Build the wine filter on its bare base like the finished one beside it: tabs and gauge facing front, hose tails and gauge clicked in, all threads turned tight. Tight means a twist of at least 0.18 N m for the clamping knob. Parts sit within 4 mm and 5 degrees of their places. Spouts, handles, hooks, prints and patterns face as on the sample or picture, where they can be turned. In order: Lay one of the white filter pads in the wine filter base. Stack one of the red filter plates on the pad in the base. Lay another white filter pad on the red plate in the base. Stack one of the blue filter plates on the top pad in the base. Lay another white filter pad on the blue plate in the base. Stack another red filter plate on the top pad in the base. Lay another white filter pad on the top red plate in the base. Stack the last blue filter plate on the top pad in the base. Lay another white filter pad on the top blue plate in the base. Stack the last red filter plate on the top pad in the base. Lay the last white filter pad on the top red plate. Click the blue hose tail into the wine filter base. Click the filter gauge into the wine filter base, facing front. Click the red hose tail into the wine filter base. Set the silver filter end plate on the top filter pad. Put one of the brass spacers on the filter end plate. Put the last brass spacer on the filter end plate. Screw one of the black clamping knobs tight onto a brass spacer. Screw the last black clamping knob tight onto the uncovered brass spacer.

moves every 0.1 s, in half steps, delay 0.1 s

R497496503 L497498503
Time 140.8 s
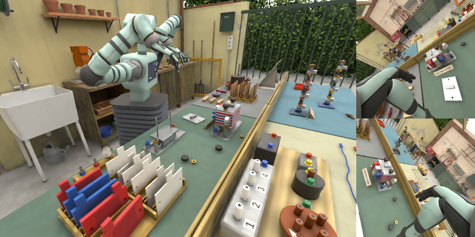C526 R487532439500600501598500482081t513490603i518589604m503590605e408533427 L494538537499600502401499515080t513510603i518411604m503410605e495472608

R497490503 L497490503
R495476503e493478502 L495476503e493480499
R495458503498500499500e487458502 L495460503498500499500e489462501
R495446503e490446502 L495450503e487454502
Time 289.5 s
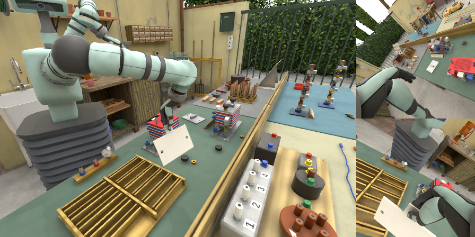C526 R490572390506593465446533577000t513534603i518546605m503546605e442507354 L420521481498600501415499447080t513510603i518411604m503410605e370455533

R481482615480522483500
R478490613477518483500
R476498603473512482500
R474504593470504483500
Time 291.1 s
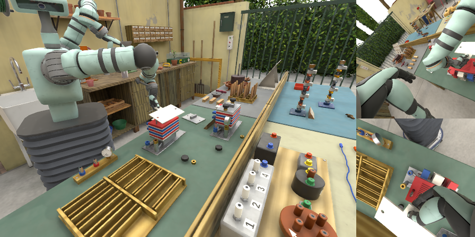C526 R472580448551523418485597518000t513534603i518546605m503546605e468514418 L420521481498600501415499447080t513510603i518411604m503410605e370455533

R466522553477482481500e463500618
R465520560477484481500
R473512553485490487500
R482504540492496494500
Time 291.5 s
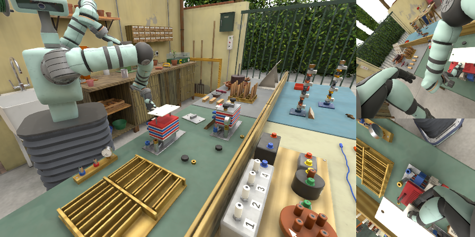C526 R465585462564497424500600496000t513534603i518546605m503546605e458516449 L420521481498600501415499447080t513510603i518411604m503410605e370455533

R490498521
hold
hold
hold
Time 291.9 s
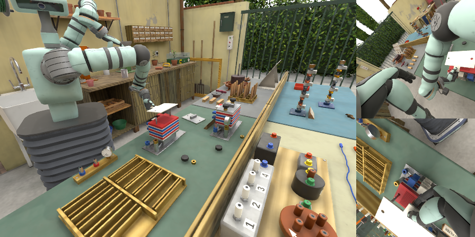C526 R463586466565494424502600494000t513534603i518546605m503546605e456516452 L419521481498600501415499447080t513510603i518411604m503410605e370455533

hold
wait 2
R500498497
R500498497498500499500
hold
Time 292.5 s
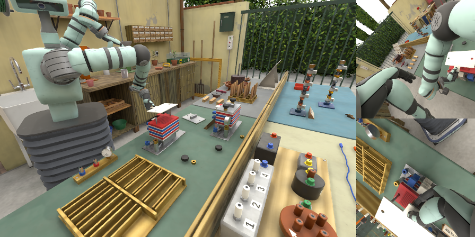C526 R463586465565494424501600494000t513534603i518546605m503546605e456516452 L420521481498600501415499447080t513510603i518411604m503410605e370455533

hold
R497504500508500506500
R496510499515500513500
R498508496514502514500
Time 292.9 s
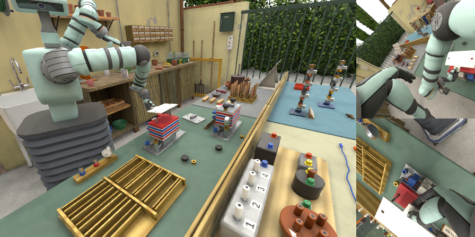C526 R463587466565499424498600497000t513534603i518546605m503546605e458517449 L419521481498600501415499447080t513510603i518411604m503410605e370455533

R500506497511502512500
R498502499508500506500
hold
hold
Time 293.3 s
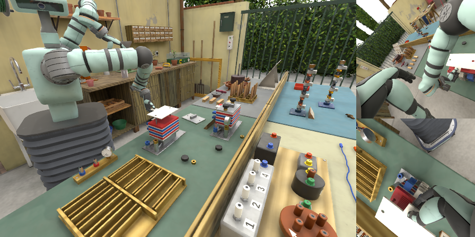C526 R463589465564509424491600504000t513534603i518546605m503546605e460518445 L420521481498600501415499447080t513510603i518411604m503410605e370455533

R497498500
R498502499497500500500
R498510499
R498516499
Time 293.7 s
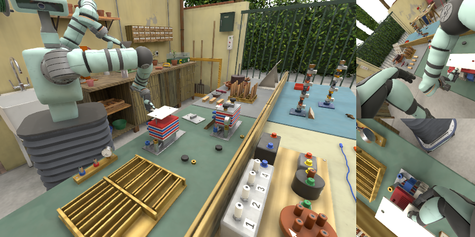C526 R463590465564509424491600503000t513534603i518546605m503546605e460519445 L420521481498600501415499447080t513510603i518411604m503410605e370455533

R498518499503500503500
R498516499505500507500
R498508499508500509500
R498500499509500511500
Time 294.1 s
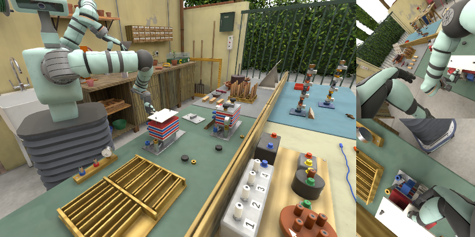C526 R463594465564511424488599505000t513534603i518546605m503546605e460522445 L420521481498600501415499447080t513510603i518411604m503410605e370455533

R498498499508500512500
R500498500508500512500
R500498500507500511500
R498496499505500507500
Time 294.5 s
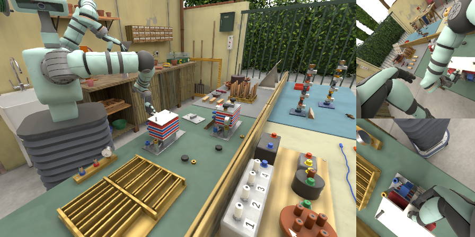C526 R463595465562522425480597512000t513534603i518546605m503546605e462522440 L420521481498600501415499447080t513510603i518411604m503410605e370455533

hold
hold
Rt499501500i500499500m500500501
R497494500t499500500i500499500m500500501
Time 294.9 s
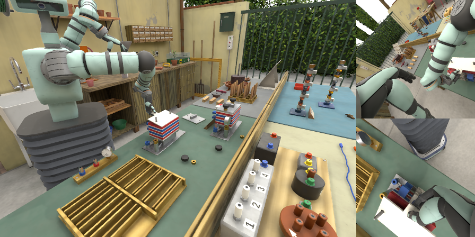C526 R464595465562526426476596514000t513534603i518546605m503546605e463522438 L420521481498600501415499447080t513510603i518411604m503410605e370455533

R494492500t500499500i500501500m500500499
R492490504m500501499
R488494508t500499499i500502499m500502499
R484500510t500498500i500503500m500503500
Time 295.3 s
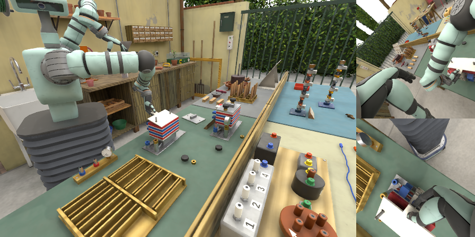C526 R463594466562526426477596514003t513532604i518548605m503547605e463522439 L420521481498600501415499447080t513510603i518411604m503410605e370455533

R478508513t500494500i500506500m500506500
R474514515t500488501i500511501m500512501
R469510518t500483501i500515500m500516500
R465502523502500501500
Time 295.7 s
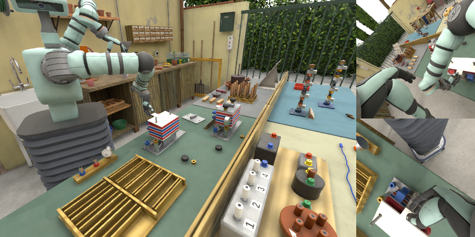C526 R458596469562526426477596514019t513524604i518556606m503556605e461525443 L420521481498600501415499447080t513510603i518411604m503410605e370455533

R468484520509498508500
R474464515518498515500
R486446507526496522500
R500434497526496525500
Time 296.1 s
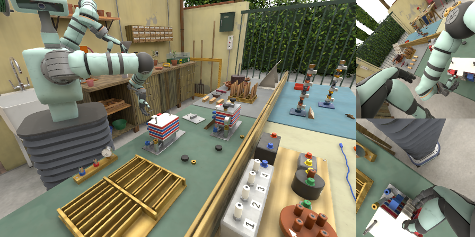C526 R452592473560538430469592523039t513514605i518565605m503566605e463522439 L419521481498600501415499447080t513510603i518411604m503410605e370455533

R508428494526496525500
R509428492528496523500
R509428492528496523500
R509428492526494525500
